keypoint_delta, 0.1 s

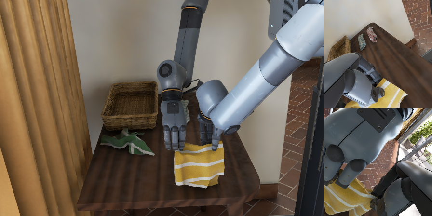R 30 494 848, 0 100 0, -2 0 -100, 0, tips 17 32 122, 23 47 124, 6 46 124, -13 48 121. L 135 495 848, 2 100 0, -2 0 -100, 0, tips 16 -39 122, 24 -56 123, 6 -55 126, -13 -51 122. Base. Camera 648, -2 40 92, 100 4 0

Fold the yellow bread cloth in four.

R500508514500501495500500495t504527489i499483492m500492495r500501500 L500509512500500497500501497t505473487i499512495m500512495r500501500 B500500500
